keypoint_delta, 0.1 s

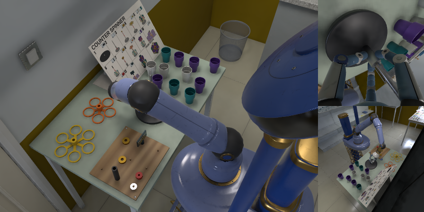R -62 1098 860, 50 79 36, 65 -61 46, 22, tips 0 -18 145, 18 9 146, -16 10 146. Base. Camera 1156, -2 79 61, 100 2 0

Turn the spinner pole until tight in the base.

R493500511522491489505510469t500525485i464484473m534480472 B500500500
